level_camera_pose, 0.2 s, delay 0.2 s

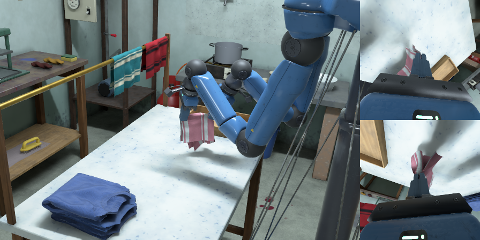R 154 594 1451, -39 90 19, 14 26 -96, 3. L 42 592 1421, -14 94 31, -20 -34 92, 2. Base. Camera 759, 2 39 92, 100 -5 0
R538648613461590519514526404003 L510648605486594531480466592002 B500500500

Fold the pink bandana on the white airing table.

R539651613464592513517520404000 L511651606485595526479471593000
